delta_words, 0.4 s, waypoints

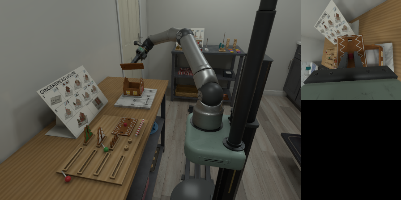R -135 377 1278, -61 61 -50, 2 64 77, 19. Base. Camera 620, -1 47 89, 100 2 0

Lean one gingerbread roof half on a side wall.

R right 15 down 77 away 48 tipnear 5 cw 9 tipleft 1 close 2 B500500500
